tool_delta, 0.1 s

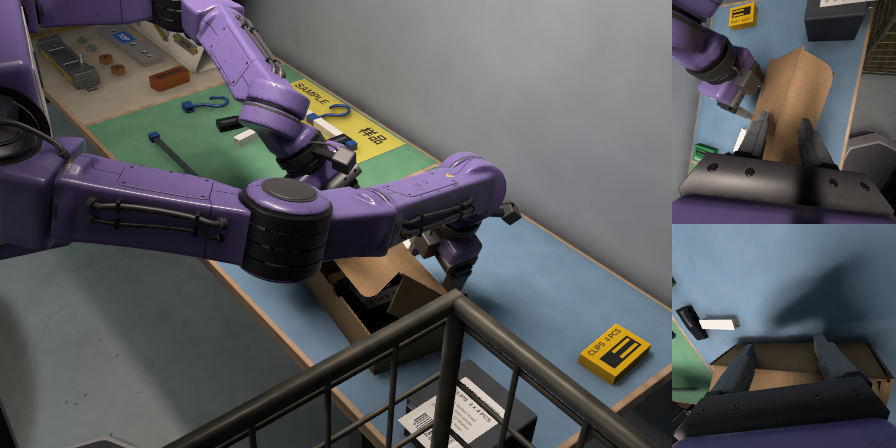R 151 781 913, -14 95 28, 44 31 -84, 80. L 31 665 866, 51 85 -8, -74 39 -55, 42. Base. Camera 1632, 0 60 80, 100 -1 0

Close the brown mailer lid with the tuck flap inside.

R500500500500500500500 L494502518500500500499 B500500500
